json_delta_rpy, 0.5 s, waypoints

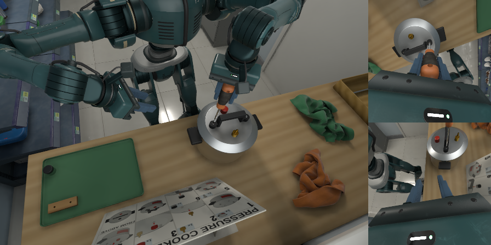R 366 -249 1128, -2 70 -71, 100 1 -1, 39. L 459 -50 1140, 0 0 -100, -75 -66 0, 33. Base. Camera 677 -347 1552, -41 31 -86, 51 86 7

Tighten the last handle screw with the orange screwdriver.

{"right": {"position": {"x": 0.2, "y": 0.2, "z": 0.1}, "rotation": {"roll": 0.2, "pitch": -0.2, "yaw": 0.0}, "grip": 0.37}, "left": {"position": {"x": -0.5, "y": 1.0, "z": 7.2}, "rotation": {"roll": 0.4, "pitch": 0.3, "yaw": 36.0}, "grip": 0.00}, "base": {"forward": 0.2, "left": 0.3, "turn_left": 0.0}}
